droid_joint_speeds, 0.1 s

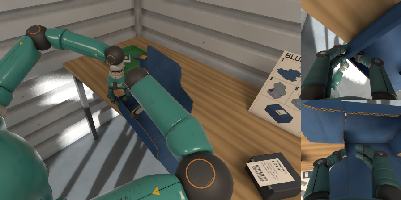R joints 136 65 -81 111 86 -83 -9, 564 -101 922, 44 3 -90, 5 100 5, 21, tips 0 -20 145, 12 17 147, -12 19 146. L joints 142 60 -101 95 -68 81 7, 541 127 859, -1 2 -100, 60 -80 -2, 0, tips 0 7 142, 12 -10 144, -12 -8 143. Torso joints 305. Base. Camera 198 -435 1424, 52 55 -65, 73 -69 0

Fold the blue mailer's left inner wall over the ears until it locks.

[-0.17, -0.23, 0.25, -0.56, 0.33, 0.33, -0.65, 0.89, 0.000, 0.016, 0.000, 0.000, -0.017, 0.000, 0.000, -0.015, 0.000, 0.00, 0.00, 0.00, 0.00, 0.00, 0.00, 0.00, 1.00, 0.000, 0.000, 0.000, 0.000, 0.000, 0.000, 0.000, 0.000, 0.000, 0.000, 0.000, 0.000, 0.00]
